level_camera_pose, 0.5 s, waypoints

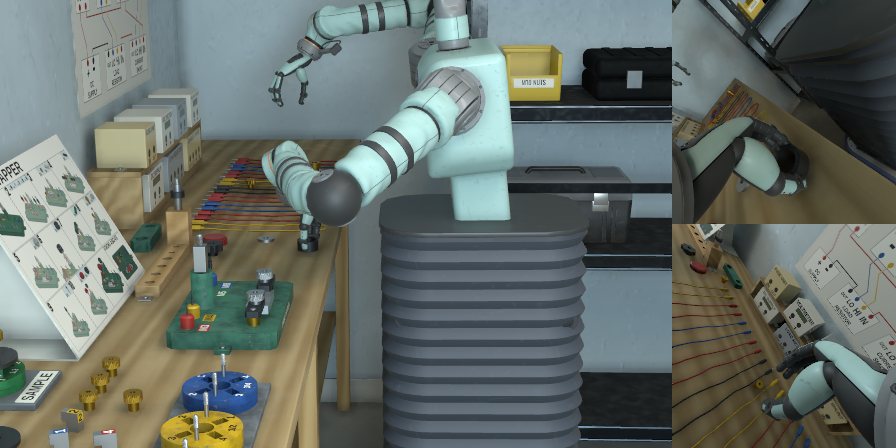R -114 400 2664, 0 100 0, -96 0 -29, 39, tips 13 14 104, 20 65 106, 5 65 106. L -63 601 2132, 0 100 0, -24 0 -97, 35, tips 13 -13 105, 20 -61 106, 5 -62 105. Base. Camera 617, 0 26 97, 100 1 0
R471600916500600500404500471039t500500500i500500500m500500500 L484650783500600500476500403035t500500500i500500500m500500500 B500500500

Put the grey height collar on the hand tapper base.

L481639776500600500488500401021t501485497i499507499m500507498
